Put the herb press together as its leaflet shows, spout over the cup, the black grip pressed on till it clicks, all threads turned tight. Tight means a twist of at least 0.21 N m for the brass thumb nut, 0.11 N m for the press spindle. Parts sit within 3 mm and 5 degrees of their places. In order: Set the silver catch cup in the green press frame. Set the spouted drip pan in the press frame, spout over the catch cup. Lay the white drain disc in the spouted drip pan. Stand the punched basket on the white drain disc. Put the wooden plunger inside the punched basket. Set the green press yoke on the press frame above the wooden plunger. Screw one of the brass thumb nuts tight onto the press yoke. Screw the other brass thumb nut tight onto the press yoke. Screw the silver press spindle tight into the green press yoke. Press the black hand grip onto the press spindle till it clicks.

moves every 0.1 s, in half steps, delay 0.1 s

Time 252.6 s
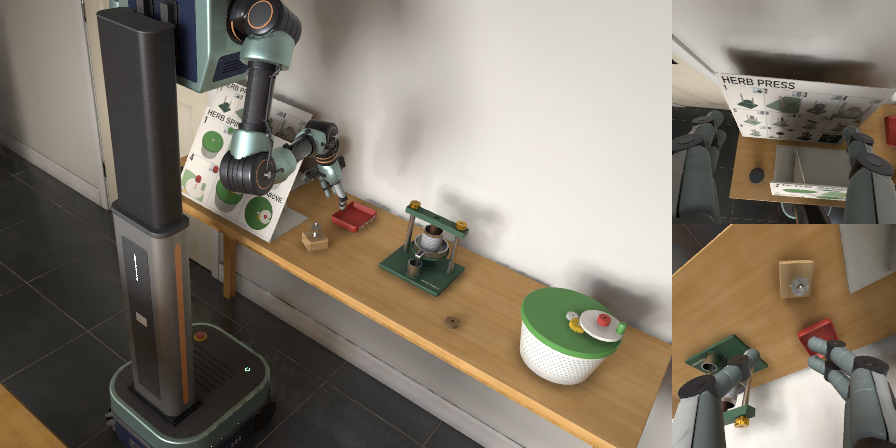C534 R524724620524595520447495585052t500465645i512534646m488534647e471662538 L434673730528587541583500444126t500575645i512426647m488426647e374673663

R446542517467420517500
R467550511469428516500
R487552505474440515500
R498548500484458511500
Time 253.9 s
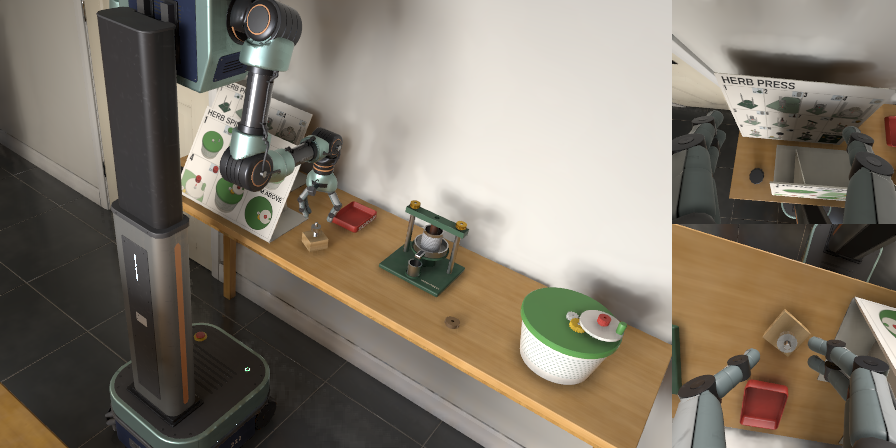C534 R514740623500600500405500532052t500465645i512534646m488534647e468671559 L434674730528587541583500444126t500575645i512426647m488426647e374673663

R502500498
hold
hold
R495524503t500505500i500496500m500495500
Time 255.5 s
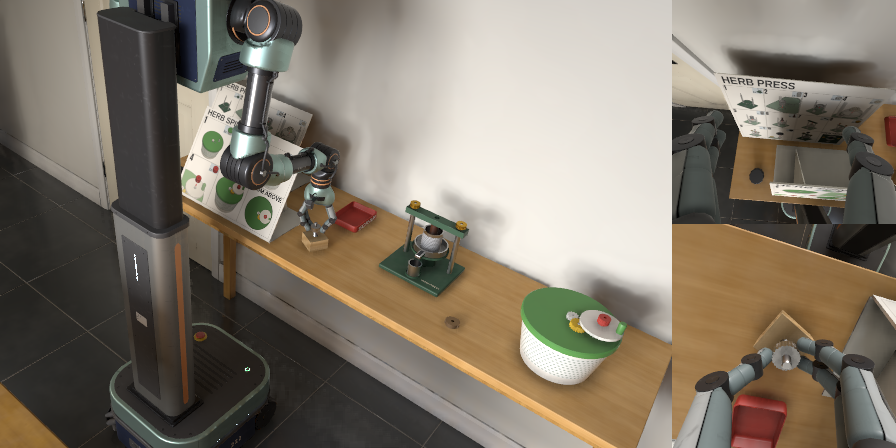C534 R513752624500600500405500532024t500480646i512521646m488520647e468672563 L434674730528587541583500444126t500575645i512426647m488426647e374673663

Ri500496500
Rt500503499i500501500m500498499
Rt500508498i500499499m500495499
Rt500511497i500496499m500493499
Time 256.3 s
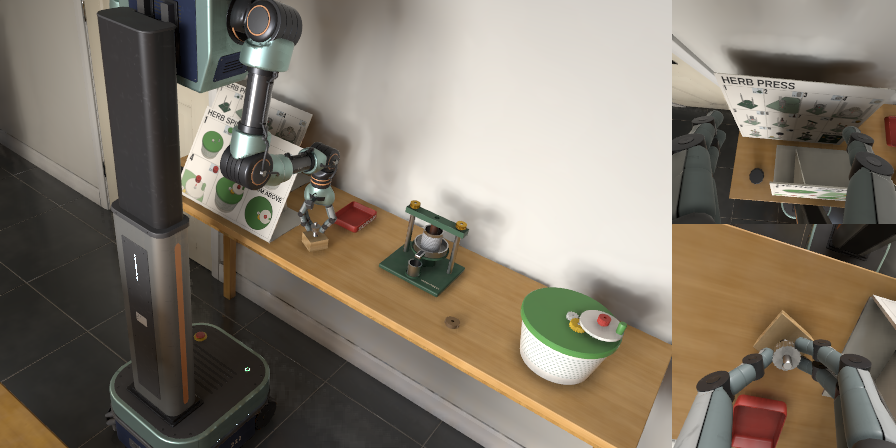C534 R513752624500600500405500532022t500481645i512520646m488520647e468672563 L434674730528587541583500444126t500575645i512426647m488426647e374673663

R498488498
R498474498i500494498
R500460500t500508497m500492497
R500448498502500498500m500491497
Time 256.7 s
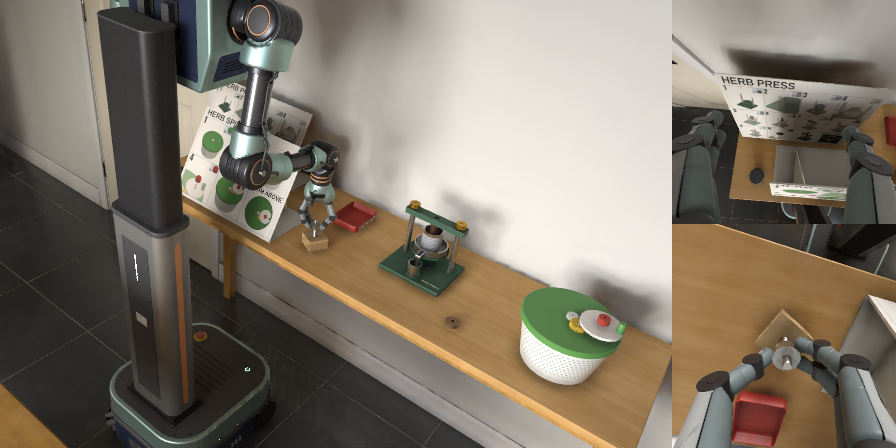C534 R513749624500600500405500532022t500481645i512520646m488520647e467671562 L434674730528587541583500444126t500575645i512426647m488426647e374673663

R501434494509498492500t500510497i500493498
R507424484515496485500t500511496m500490497
R528426458523494471500
R552434433526492456500i500493498
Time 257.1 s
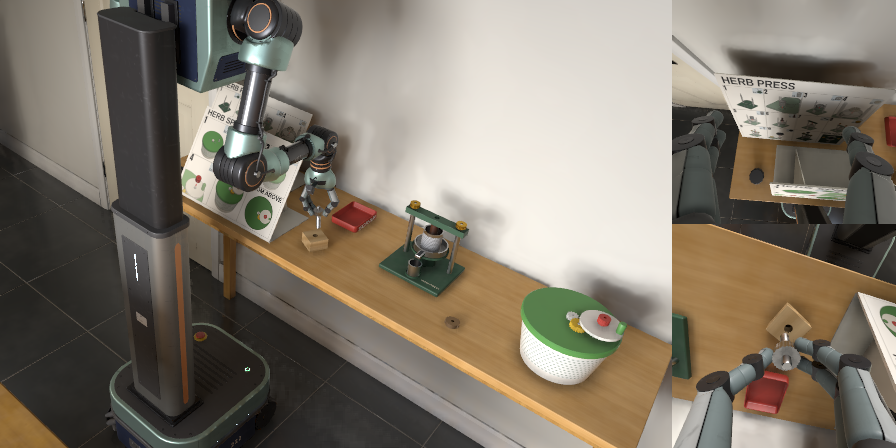C534 R515735622508599508405506530022t500481645i512519646m488519646e465669556 L434674730528587541583500444126t500575645i512426647m488426647e374673663

R563446418518492449500
R569454419509492451500
R576458430497494464500
R582460443486494480500
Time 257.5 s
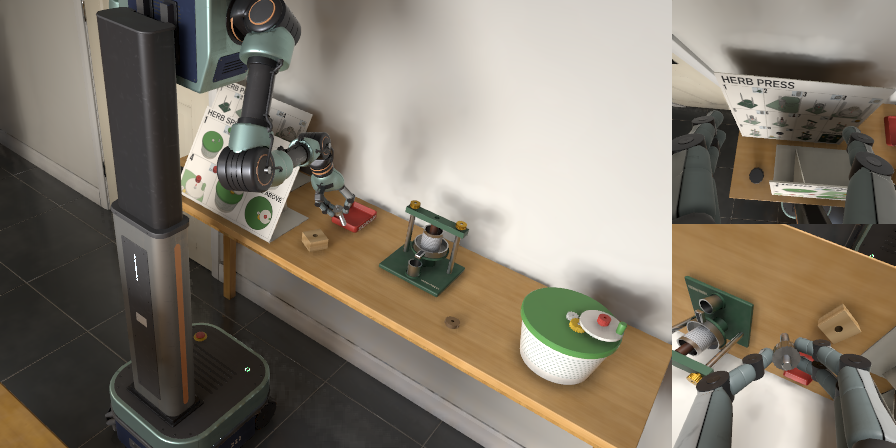C534 R529724606539590520410534526021t500481645i512519646m488519646e472654527 L434673730528587541583500444126t500575645i512426647m488426647e374673663

R593464463482496489500
R598468480485496495500
R604468498489494496500
R609466515493492497500
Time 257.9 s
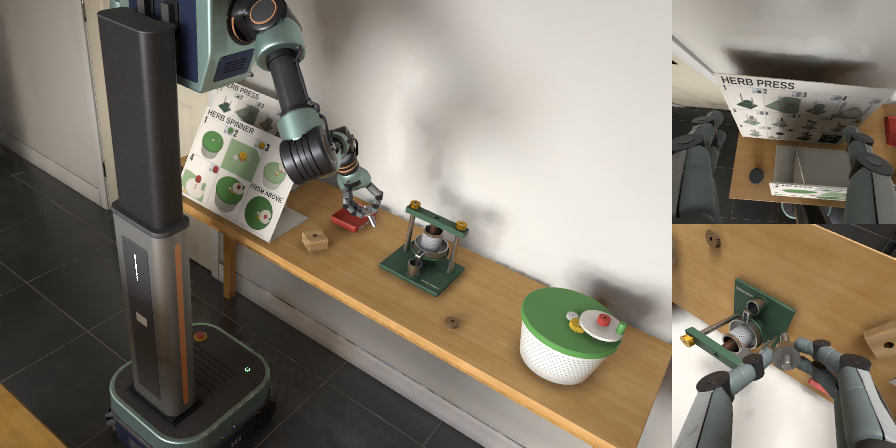C534 R549717599545589512411542519021t500481645i512519646m488519646e503639519 L435673730528587541583500444126t500575645i512426647m488426647e374673663

R611468525493490504500
R612468529491490514500
R601472527490492522500
R590474523489494529500
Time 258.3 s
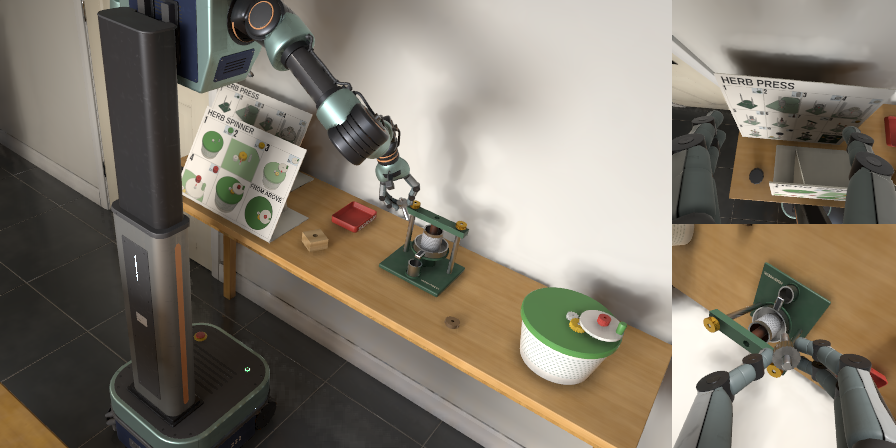C534 R573711604539592509408538510021t500481645i512519646m488519646e527628527 L435673730528587541583500444126t500575645i512426647m488426647e374673663

R577478519490494533500
R567482519492494532500
R567482519492494532500
R559488521492492530500
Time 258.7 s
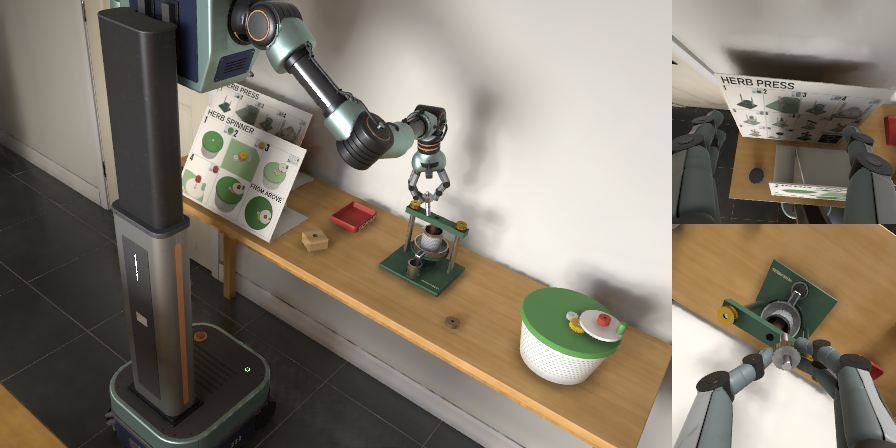C534 R590707608515599504401515505021t500481645i512519646m488519646e532638541 L435673730528587541583500444126t500575645i512426647m488426647e374673663

R544500518494494522500
R527510511496496513500
R513508504
hold
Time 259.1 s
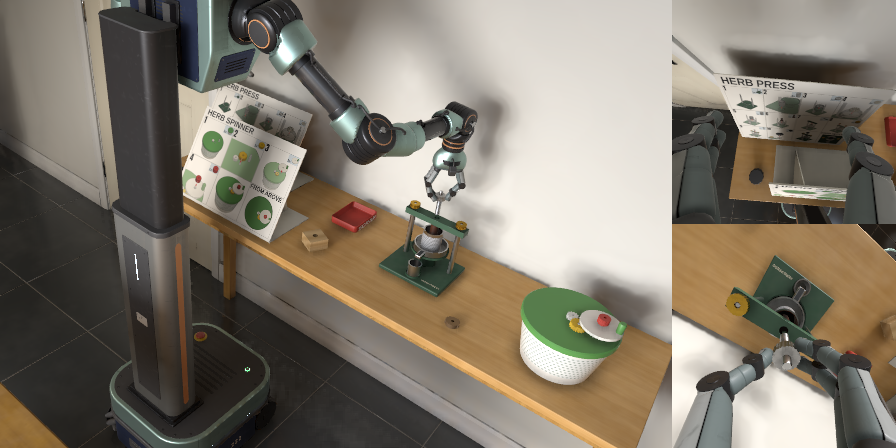C534 R599708611499600501400499501021t500481645i512519646m488519646e536646560 L435674730528587541583500444126t500575645i512426647m488426647e374673663

R497496496
hold
hold
hold
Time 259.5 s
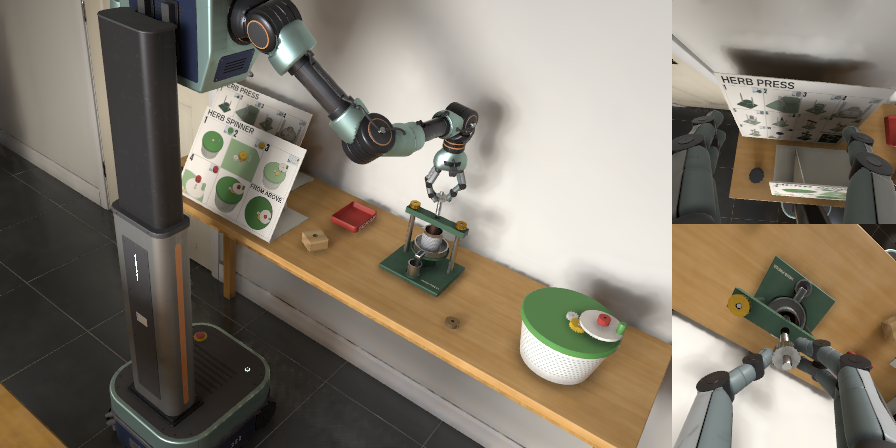C534 R599708611500600500400500501021t500481645i512519646m488519646e536646562 L434673730528587541583500444126t500575645i512426647m488426647e374673663

R496496503
hold
hold
Rt500510497
